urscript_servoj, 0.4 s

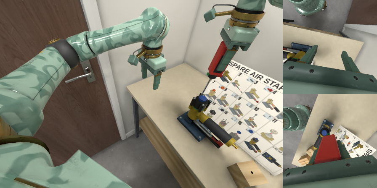R joints 113 -1 -95 45 -116 122 -100, 573 -22 344, -1 0 -100, 97 25 -1, 42. L joints 87 40 -70 101 134 -132 79, 481 193 244, 0 0 -100, 50 87 0, 73. Torso joints 354. Base. Camera 131 39 571, 60 33 -73, 49 -87 0
servoj([1.9781, -0.0116, -1.6644, 0.7940, -2.0178, 2.1258, -1.7480]) # right
rq_move(158) # right
servoj([1.5099, 0.6925, -1.2229, 1.7703, 2.3326, -2.3080, 1.3716]) # left
rq_move(87) # left
set_torso([0.354])
set_base([0.000, 0.000, 0.0000])

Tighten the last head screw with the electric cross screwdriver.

servoj([1.9565, -0.0110, -1.6638, 0.8001, -2.0201, 2.1035, -1.7319]) # right
rq_move(181) # right
servoj([1.5078, 0.6895, -1.2218, 1.7623, 2.3305, -2.3089, 1.3666]) # left
set_base([0.000, 0.000, -0.0003])
